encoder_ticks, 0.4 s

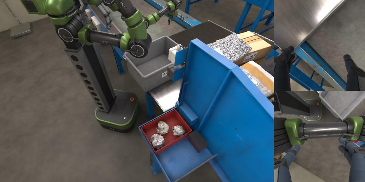R joints -1 76 129 5 111 3, 260 -236 540, -7 -8 -99, 100 5 -8, 104, tips 0 -61 146, 12 60 147, -12 60 147. L joints 41 36 75 -29 -112 -45, 532 686 68, 33 34 -88, -94 6 -33, 126, tips 0 75 145, 12 -74 147, -12 -74 147. Torso joints 659. Camera 677 -814 888, -26 55 -79, 95 30 -10
2039,2911,3518,2106,3306,2081,104,0,-61,146,12,60,147,-12,60,147,2515,2456,2900,1713,776,1538,126,0,75,145,12,-74,147,-12,-74,147,659

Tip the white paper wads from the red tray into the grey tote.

2021,2798,3500,2289,3288,2167,70,0,-43,146,12,42,147,-12,42,147,2515,2455,2901,1713,775,1538,126,0,75,145,12,-74,147,-12,-74,147,659
